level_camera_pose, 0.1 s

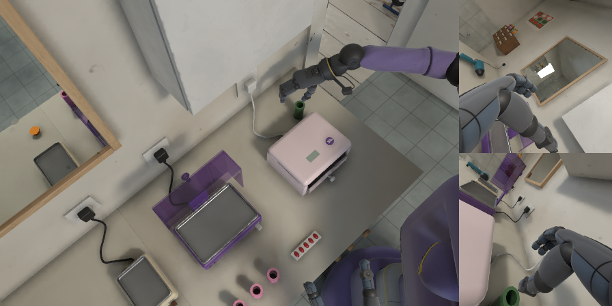R 115 982 632, -36 93 -6, -92 -37 -13, 59, tips 16 3 106, 26 77 107, 7 77 107. L 129 683 75, -36 -13 92, 93 -1 36, 83, tips 17 11 104, 26 -92 107, 7 -92 107. Camera 2011, -7 91 42, 100 8 0
R529746408464593494408463487059t500500500i500500500m500500500 L532671269464487592593499536083t500500500i500500500m500500500

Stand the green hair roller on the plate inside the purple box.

R534749411466594496407466489059
